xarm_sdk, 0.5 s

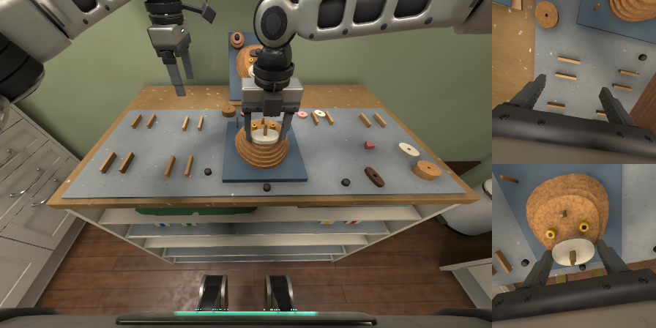R 424 -47 97, 0 0 -100, 2 -100 0, 72. L 560 160 160, 0 0 -100, -100 0 0, 90. Base. Head 0 50. Camera 117 0 351, 64 0 -77, 0 -100 0
right.set_servo_cartesian([423.8, -46.5, 97.0, 180.0, 0.2, 1.0])
right.set_gripper_position(560)
left.set_servo_cartesian([560.0, 160.3, 160.0, 179.9, -0.1, -90.0])
left.set_gripper_position(693)
base.move(0.0, 0.0, 0.0)
head.move(0.1, 50.0)

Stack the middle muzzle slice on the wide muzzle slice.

right.set_servo_cartesian([425.5, -67.0, 139.4, 180.0, 0.1, 1.5])
left.set_servo_cartesian([559.9, 160.4, 160.3, 179.9, -0.1, -90.0])
